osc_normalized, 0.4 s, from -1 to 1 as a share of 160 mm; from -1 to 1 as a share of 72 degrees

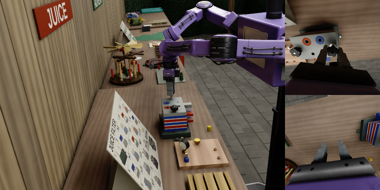R 425 -297 1032, 1 0 -100, 14 99 0, 38. L 483 -96 1013, 0 0 -100, -42 -91 0, 34. Base. Camera 754 1128 1548, -10 -91 -40, -99 14 -8

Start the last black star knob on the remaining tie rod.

[0.000, 0.000, 0.000, 0.000, 0.000, 0.000, 0.20, 0.000, 0.000, -0.094, 0.000, 0.000, 0.000, 0.50, 0.000, 0.000, 0.000]
